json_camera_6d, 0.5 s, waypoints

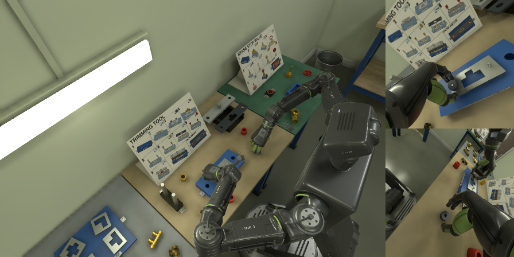R 361 109 1275, 8 60 79, -68 62 -40, 46, tips 15 16 124, 24 77 126, 6 78 125, -10 40 66, -21 39 60. L 102 243 1174, 7 60 79, 75 49 -44, 37, tips 15 -21 125, 24 -73 125, 6 -73 125, -10 -40 66, -21 -39 59. Base. Camera 1143, -6 -60 -79
{"right": {"position": [0.361, 0.109, 1.275], "rotation": [0.733, 0.506, -0.455, -0.676, 0.616, -0.404], "gripper": 0.046, "thumb": [0.015, 0.016, 0.124], "index": [0.024, 0.077, 0.126], "middle": [0.006, 0.078, 0.125], "ring": [-0.010, 0.040, 0.066], "little": [-0.021, 0.039, 0.060]}, "left": {"position": [0.102, 0.243, 1.174], "rotation": [0.653, -0.629, 0.422, 0.754, 0.491, -0.436], "gripper": 0.037, "thumb": [0.015, -0.021, 0.125], "index": [0.024, -0.073, 0.125], "middle": [0.006, -0.073, 0.125], "ring": [-0.010, -0.040, 0.066], "little": [-0.021, -0.039, 0.059]}, "base": [0.000, 0.000, 0.000]}

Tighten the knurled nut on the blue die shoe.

{"right": {"position": [0.361, 0.109, 1.276], "rotation": [0.733, 0.505, -0.455, -0.676, 0.616, -0.405], "gripper": 0.046, "thumb": [0.015, 0.016, 0.124], "index": [0.024, 0.077, 0.126], "middle": [0.006, 0.078, 0.125], "ring": [-0.010, 0.040, 0.066], "little": [-0.021, 0.038, 0.060]}, "left": {"position": [0.106, 0.243, 1.174], "rotation": [-0.408, -0.708, 0.576, 0.911, -0.363, 0.198], "gripper": 0.036, "thumb": [0.015, -0.020, 0.125], "index": [0.024, -0.073, 0.125], "middle": [0.006, -0.073, 0.125], "ring": [-0.010, -0.040, 0.066], "little": [-0.021, -0.039, 0.059]}, "base": [0.000, 0.000, 0.000]}
